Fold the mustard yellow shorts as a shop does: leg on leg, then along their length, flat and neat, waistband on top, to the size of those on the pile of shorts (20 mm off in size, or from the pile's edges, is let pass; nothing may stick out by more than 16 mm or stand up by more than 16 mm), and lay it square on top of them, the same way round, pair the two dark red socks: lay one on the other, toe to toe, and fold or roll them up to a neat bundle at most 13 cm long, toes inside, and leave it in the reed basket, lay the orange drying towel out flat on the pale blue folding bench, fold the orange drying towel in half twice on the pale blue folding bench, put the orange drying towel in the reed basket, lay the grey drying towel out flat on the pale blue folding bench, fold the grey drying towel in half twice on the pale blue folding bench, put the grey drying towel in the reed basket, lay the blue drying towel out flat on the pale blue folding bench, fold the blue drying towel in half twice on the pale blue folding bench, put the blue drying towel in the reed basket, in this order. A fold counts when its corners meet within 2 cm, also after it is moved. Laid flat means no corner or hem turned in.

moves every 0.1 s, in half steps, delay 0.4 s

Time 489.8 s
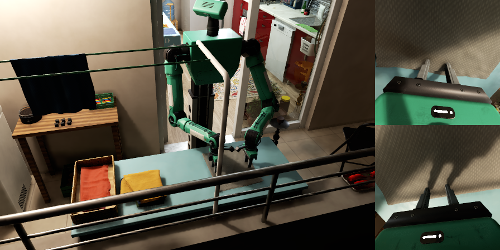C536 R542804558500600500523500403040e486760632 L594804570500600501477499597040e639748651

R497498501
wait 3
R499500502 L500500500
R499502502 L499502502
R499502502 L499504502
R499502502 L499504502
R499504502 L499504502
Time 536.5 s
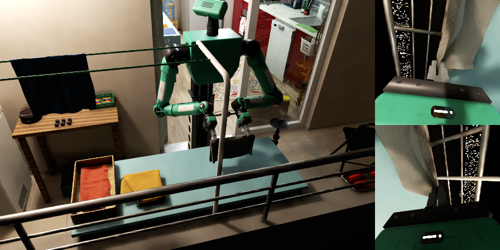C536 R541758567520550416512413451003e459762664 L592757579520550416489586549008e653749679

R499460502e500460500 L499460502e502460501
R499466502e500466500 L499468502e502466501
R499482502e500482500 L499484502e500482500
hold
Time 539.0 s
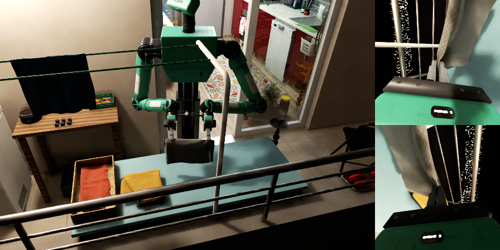C536 R473749557498550414499414450003e419754673 L525748555498550414502586550008e611740637

B508491485
B514482470
L488500497 B520473455
B525465443
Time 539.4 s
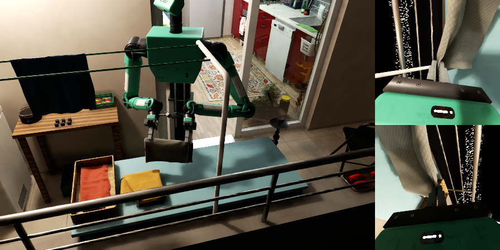C536 R448749559490550414494413450003e405754678 L499748552490550414507587550008e593740625

B529459435
B530457432
B530457431
B528459434
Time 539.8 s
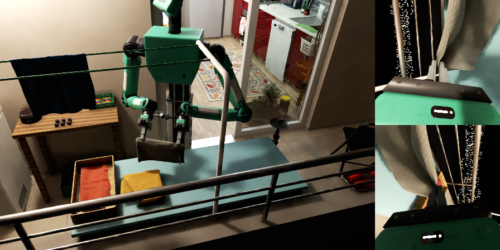C536 R433749558482550415490413451003e398754681 L483748547482550415510587549008e580740611

B525464442
B521470451
B516478463
B509488479
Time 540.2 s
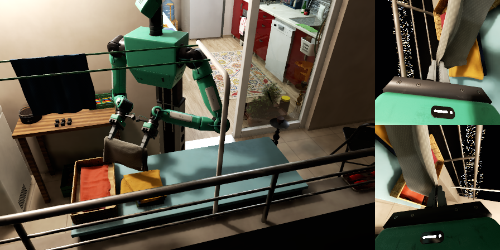C536 R382749563463550422479414454003e376754692 L428748541463550422522587545007e535740579

hold
hold
hold
hold
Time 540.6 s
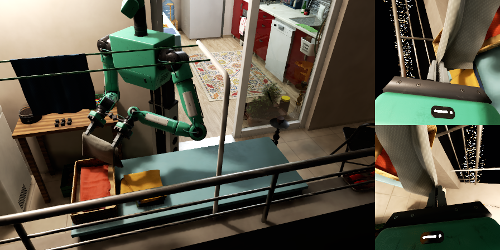C536 R353749572454550427473414458003e367754699 L396748544453550427528586542007e512740568

hold
hold
hold
hold
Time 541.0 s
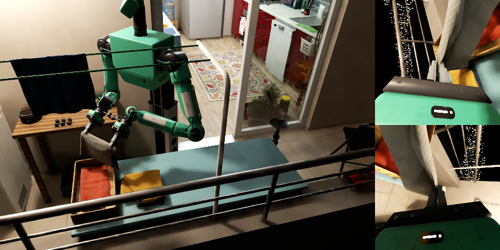C536 R355749572453550427473413458003e367754699 L397748544452550428527587542007e512740568

hold
hold
hold
hold
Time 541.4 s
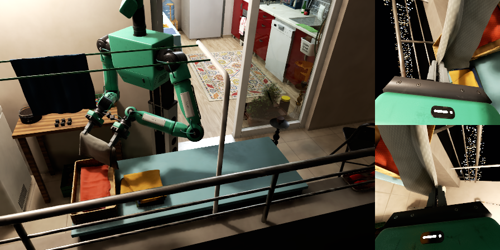C536 R353749572453550427473413458003e367754699 L396748544453550428528587542007e512740568

hold
hold
hold
hold
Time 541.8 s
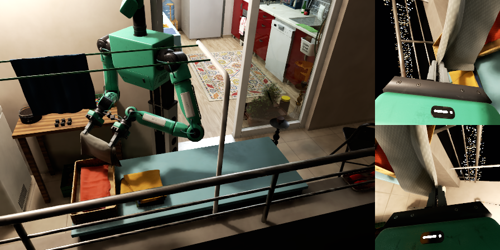C536 R354749572453550427473413458003e367754699 L397748544453550428528587542007e512740568

hold
hold
hold
hold
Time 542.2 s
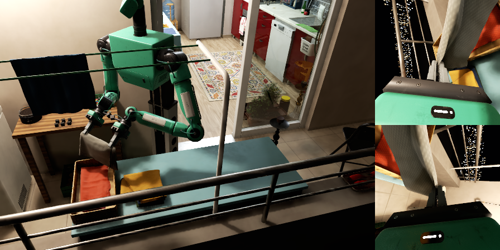C536 R354749572453550427473413458003e367754699 L397748544453550428528587542007e512740568

hold
hold
hold
hold
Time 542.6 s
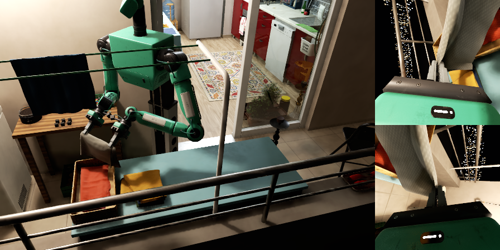C536 R354749572453550427473413458003e367754699 L397748544453550428528587542007e512740568

hold
hold
hold
hold
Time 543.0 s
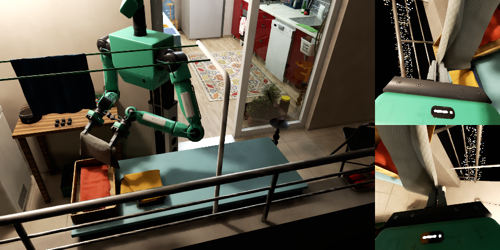C536 R354749572453550427473413458003e367754699 L397748544453550428528587542007e512740568

hold
hold
hold
hold
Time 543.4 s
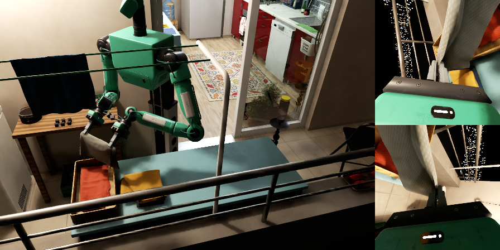C536 R354749572453550427473413458003e367754699 L397748544453550428528587542007e512740568

hold
hold
hold
hold
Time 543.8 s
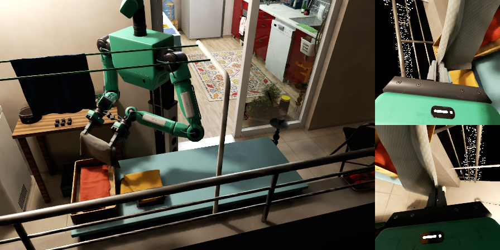C536 R354749572453550427473413458003e367754699 L397748544453550428528587542007e512740568

hold
hold
hold
hold
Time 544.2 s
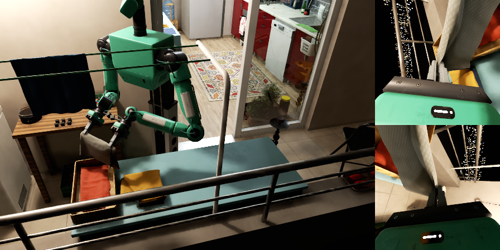C536 R354749572453550427473413458003e367754699 L397748544453550428528587542007e512740568

hold
hold
hold
hold
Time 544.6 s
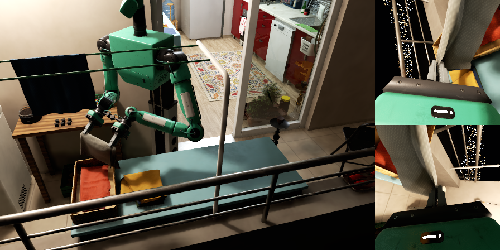C536 R354749572453550427473413458003e367754699 L397748544453550428528587542007e512740568

Re476498496
Re451494491
Re443492490 L499498502
R497500501500504500500 L494498495500504500500
R496498500500510500500e504502486 L485498485500510500500
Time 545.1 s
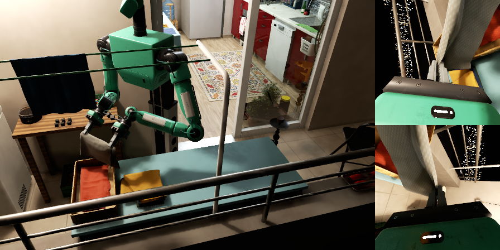C536 R354749572453550427473413458003e367754699 L397748544453550428528587542007e512740568

R497498497499516502500e524506480 L477498472499516502500
R496498494497522501500 L471498463499522502500
R495498491497526501500 L466500459499524502500
R493500490499526502500 L464500458499526502500
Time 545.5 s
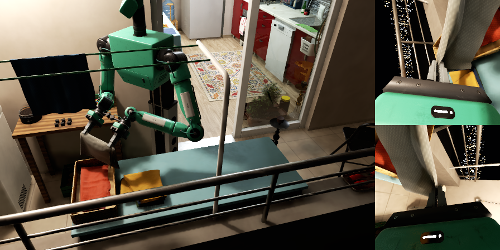C536 R353749572451550428472413459003e359753697 L395748543451550429529587541007e512740567

R491498490499524502500 L462500461499526502500
R491498490497524501500 L462498461497524501500
R492498488497526501500 L462498461497524503500
R492498488499526502500 L464500462499524502500
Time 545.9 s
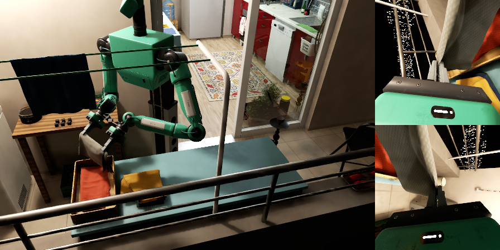C536 R352749570439549437466413465003e367754692 L388748534440549437534587536006e513734559

R493500486499524502500 L465502460500524500500
R494502484499520502500 L465502460500522500500
R495504482500520500500 L464504462500522500500
R496506481498520499500 L463506464500522500500
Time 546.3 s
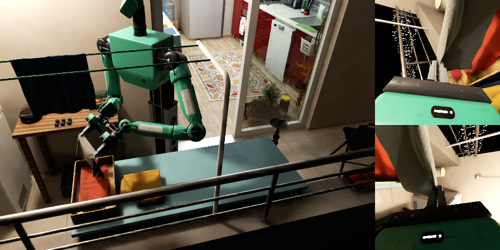C536 R350749567428548449461412473003e375756683 L380749525428547449539588527006e512728551

R495506478498520499500 L463510464500520500500
R495508478500520500500 L463510464500520500500
R495510476500520500495 L463510464500520500500
R498512475500520500500e499490443 L465510465500520500500
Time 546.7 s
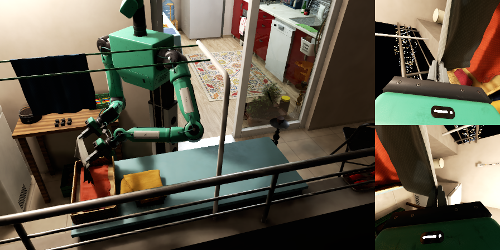C536 R349750562420547463457412481003e383755670 L371750515420547463543588520006e508718539

R498510479500516500500e483490451 L473508473500516500500
R497506488500510500500e480492465 L481504483500510500495
R500502496500506500500e488496482 L490502493
R501500503 L497498501498502499500
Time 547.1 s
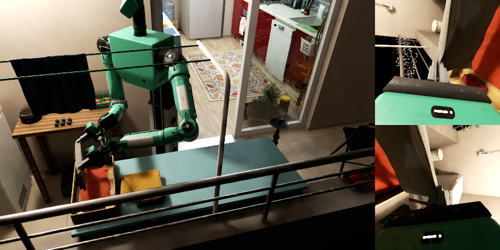C536 R349753557416547474455412486003e387754662 L363752507415547474545588514006e502711533

hold
hold
hold
hold
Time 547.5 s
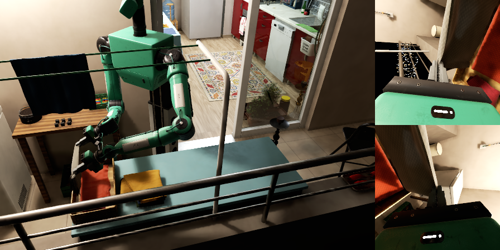C536 R348754554414547480455412489003e384752655 L360754503414547480545588511004e496703527

hold
hold
hold
hold
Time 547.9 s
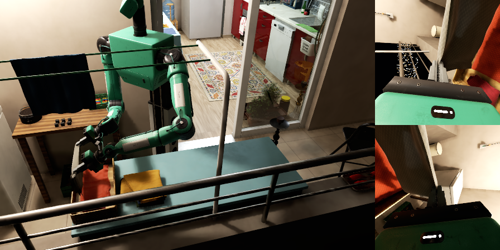C536 R348754554414547480454412489003e384752655 L360754503414547480545588510004e496702527

R498498504 L498498504
R498498505498500499500
hold
hold
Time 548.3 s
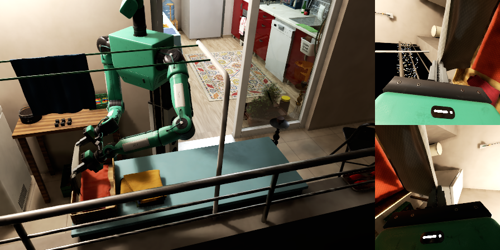C536 R348754554414547480455412489003e383752655 L360754503414547480545588510004e496702527

hold
hold
hold
hold
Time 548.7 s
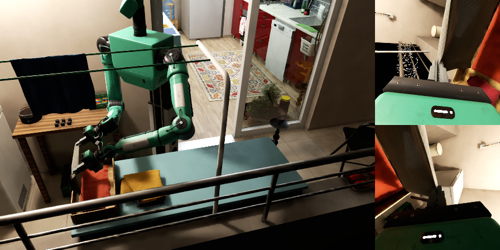C536 R348754554414547480454412490003e383752655 L360754504414547480546588510004e496702527

hold
hold
hold
hold
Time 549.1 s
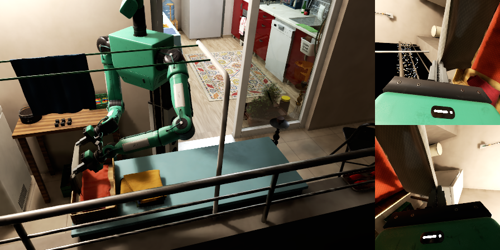C536 R348754554414547480454412490003e383752655 L360754504414547480545588510004e496702527

R503502499 L504500500
R507508494 L509506495501500498500
R509516495e488496488 L509514495
R506522496e484498493 L506520496
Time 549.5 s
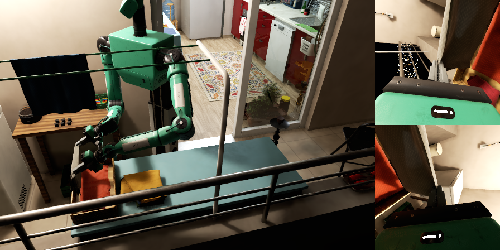C536 R348754554414547480454412490003e383752655 L360754504414547480545588510004e496702527

R500526500 L502526501
R497530503 L497528501
R494528504 L495526502
R490526502 L490526502
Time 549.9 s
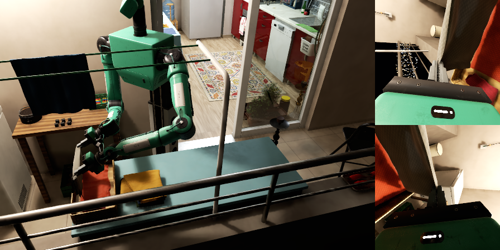C536 R350757552414547480455411490003e383752654 L361756502414547480546588511004e497701526

R485522500 L485524500
R481522498 L481520498
R481522498 L484520497
R487522499501500498500 L489522500499500497500
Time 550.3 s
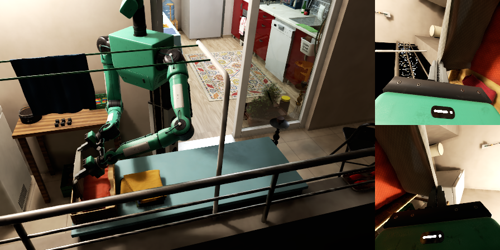C536 R349763552414547480454412490003e382752655 L361762502414547481546588511004e495704528

R498524504502500495500e485498494 L499526502501500494500
R508526506502500490500e489498495 L508524506502500490500
R516518507503500488500e505500498 L518516508502500490500
R526510510503500488500 L526510510503500488500
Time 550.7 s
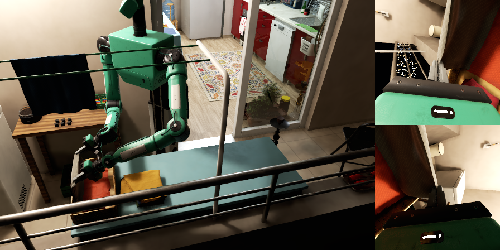C536 R345769551414547480454412490003e380752655 L357768501414548481546588511004e490707529

R533506510503500488500 L533504510503500488500
R530504511503500488500 L533502510502500486500
R530502511501502487500 L530504511502500486500
R528502510501502487500e504498495 L528502510503500488500
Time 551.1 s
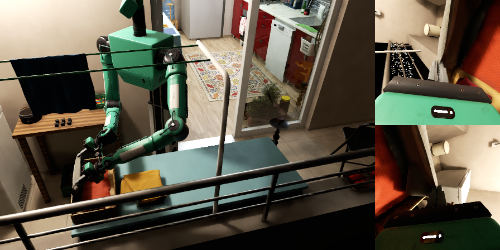C536 R348773552418554481448416488003e379752655 L360773501418554481552584512004e488705528

R521502507502500490500e495498496 L523500508502500490500
R513500506502500495500 L513500506
L505498504
R500500504501500498500
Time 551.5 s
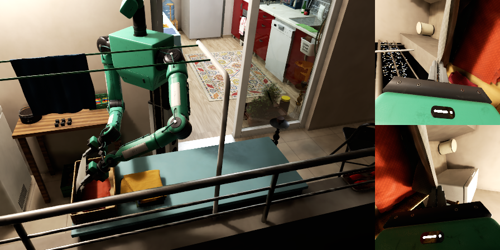C536 R355775554423561482440421487003e384752655 L367774503423562482560579514004e491700525

hold
hold
hold
R499490502498500504500 L498492504499500502500
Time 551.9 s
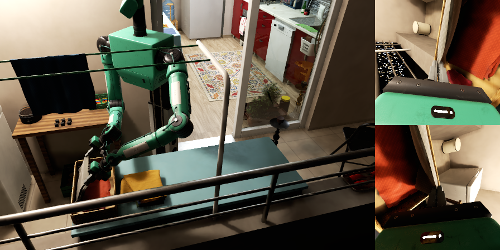C536 R357775554425564483438423486003e384752655 L369774504425564483563577515004e493697524

R499482502498500505500 L497484503498500504500
R495478502497500507500 L493478501498500505500
R491474500498500510500 L491474500498500510500
R488472501498500510500 L488472501498500510500
R488470501498500510500 L487472501498500510500
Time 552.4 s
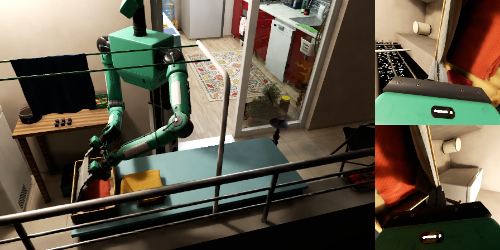C536 R357774554425564483438423486003e384752655 L369774504425564483562577514004e493697524

R487472501496500509500 L485472500496500509500
R486472498496500509500 L486472498496500509500
R483476499498500510500 L483476499498500510500
R479482497498502510500 L479482497498500510500
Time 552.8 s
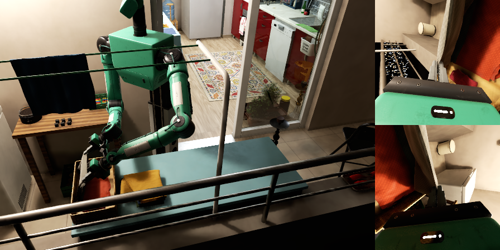C536 R356769554421558482443419487003e382752655 L367769503421559482557581513004e495698525

R475490498 L476488496
R471496496498500504500 L473496497498498504500
R471498496498500504500 L473498497498498504500
R473500497498500504500 L475500498498500504500
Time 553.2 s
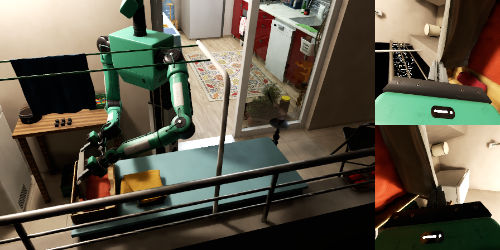C536 R353764553417552480449415488003e380752654 L364763503417553481551585512004e496700526

R477502498 L477502498498500504500
R478506499499500502500 L478506499
R485514500 L487514499499500502500
R493520501499500502500 L493518501
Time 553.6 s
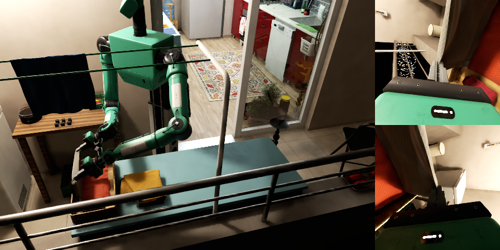C536 R347763551415548480453412489003e376752653 L358762501415549480548587511004e492703527

R498516504 L499516502
R501510503 L501510503
R501504503
hold
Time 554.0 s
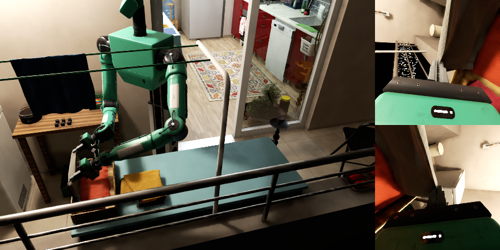C536 R342765550414547480454412490003e374751653 L354764500414547480546588511004e487705527

hold
hold
hold
R498494504 L498494504
